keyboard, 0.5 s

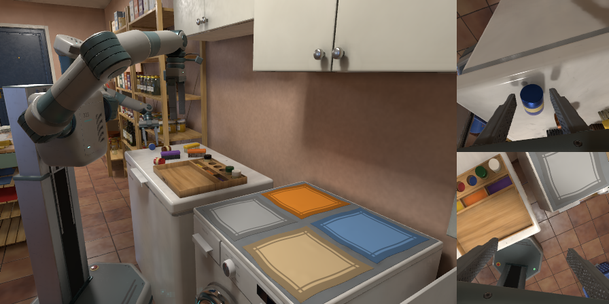R -190 158 1109, 0 100 0, -6 0 -100, 128. L -510 473 1894, 21 82 -53, 93 0 36, 62. Base. Camera 505, 0 27 96, 100 0 0

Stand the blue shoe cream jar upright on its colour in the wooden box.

L> f3 s1
